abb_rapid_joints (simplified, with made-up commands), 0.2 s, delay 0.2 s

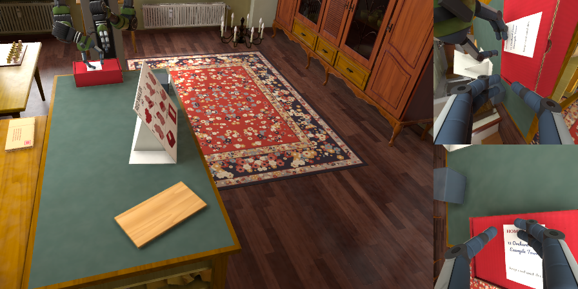R joints -5 29 81 61 -84 92, 693 -40 111, 32 40 -86, 11 -91 -39, 31, tips 0 -23 145, 12 22 147, -12 27 147. L joints -32 9 118 -14 -111 31, 567 13 147, 86 10 -50, -50 -2 -86, 18, tips 0 18 146, 12 -17 147, -12 -17 146. Torso joints 566. Base. Camera 2513 91 942, -75 24 -61, 26 97 6
T_ROB_R: MoveAbsJ [-4.7,28.8,80.6,61.2,-84.4,92.4], v10, fine, tool0;
T_ROB_R: g_MoveTo 30.7;
T_ROB_R: Set_thumb [0.0,-23.3,145.0];
T_ROB_R: Set_index [11.5,22.3,146.6];
T_ROB_R: Set_middle [-11.5,26.7,147.5];
T_ROB_L: MoveAbsJ [-32.5,8.5,118.2,-13.6,-110.9,31.0], v10, fine, tool0;
T_ROB_L: g_MoveTo 17.7;
T_ROB_L: Set_thumb [0.0,17.8,145.8];
T_ROB_L: Set_index [11.5,-17.0,146.5];
T_ROB_L: Set_middle [-11.5,-17.1,146.3];
Set_torso [566.4];
Set_base [0.0,0.0,0.0];

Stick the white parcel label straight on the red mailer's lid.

T_ROB_R: MoveAbsJ [-4.6,28.4,81.3,61.4,-84.9,93.2], v20, fine, tool0;
T_ROB_R: g_MoveTo 32.2;
T_ROB_R: Set_thumb [0.0,-22.8,145.2];
T_ROB_R: Set_index [11.5,22.0,146.3];
T_ROB_R: Set_middle [-11.5,28.7,148.5];
T_ROB_L: g_MoveTo 17.2;
T_ROB_L: Set_thumb [0.0,17.7,145.8];
T_ROB_L: Set_index [11.5,-16.6,146.8];
T_ROB_L: Set_middle [-11.5,-16.5,146.2];
